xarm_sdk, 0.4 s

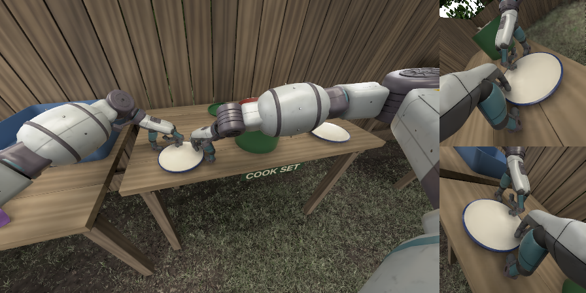R 703 -195 8, 8 2 -100, 96 27 8, 31, tips 24 23 136, 24 94 137, 9 54 93. L 815 -81 9, -1 -9 -100, 26 96 -9, 31, tips 24 -22 135, 24 -94 137, 9 -54 93. Base. Head -28 39. Camera 254 -40 437, 68 -36 -63, -47 -88 0
right.set_servo_cartesian([703.4, -194.8, 8.0, 175.3, 0.0, 105.7])
right.set_gripper_position(221)
right.move_thumb(23.8, 22.6, 135.7)
right.move_index(24.2, 93.8, 137.3)
right.move_middle(8.9, 54.2, 92.6)
left.set_servo_cartesian([815.4, -81.1, 8.7, -175.1, 0.7, 165.1])
left.set_gripper_position(223)
left.move_thumb(23.8, -22.3, 135.4)
left.move_index(23.9, -94.0, 137.5)
left.move_middle(8.6, -53.8, 92.5)
base.move(0.0, 0.0, 0.0)
head.move(-28.0, 39.2)

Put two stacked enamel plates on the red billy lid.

right.set_servo_cartesian([706.9, -191.6, 7.1, 175.3, 0.0, 105.7])
right.move_thumb(23.9, 23.2, 135.3)
right.move_index(24.2, 93.8, 137.4)
right.move_middle(8.9, 54.2, 92.7)
left.set_servo_cartesian([811.8, -85.2, 8.5, -175.1, 0.7, 165.1])
left.set_gripper_position(225)
left.move_thumb(23.7, -22.5, 135.4)
left.move_index(23.9, -94.0, 137.4)
left.move_middle(8.6, -53.8, 92.6)
base.move(0.0, 0.1, 0.0)
